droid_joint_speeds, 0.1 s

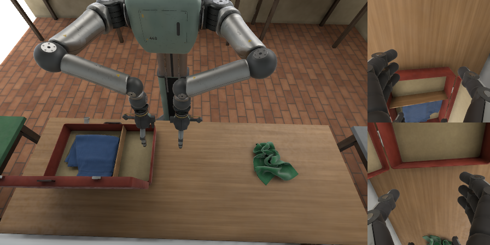R joints 96 25 -113 115 -68 -16 -2, 475 -91 261, 20 2 -98, -98 0 -20, 100, tips 0 -60 145, 23 58 147, 0 58 146, -23 59 146. L joints 96 24 -113 115 -68 -15 -1, 477 86 264, 20 -1 -98, 98 0 20, 101, tips 0 60 145, 23 -58 146, 0 -59 146, -23 -59 147. Torso joints 934. Base. Camera 901 110 1100, -51 -1 -86, -4 100 1

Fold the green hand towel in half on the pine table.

[0.00, -0.02, 0.00, -0.03, 0.00, 0.01, -0.01, 0.20, 0.000, 0.000, 0.000, 0.000, 0.000, 0.000, 0.000, 0.000, 0.000, 0.000, 0.000, 0.000, 0.00, 0.01, 0.00, -0.02, 0.01, 0.01, -0.03, 0.20, 0.000, 0.000, 0.000, 0.000, 0.000, 0.000, 0.000, 0.000, 0.000, 0.000, 0.000, 0.000, 0.000, 0.017, 0.326, 0.00]
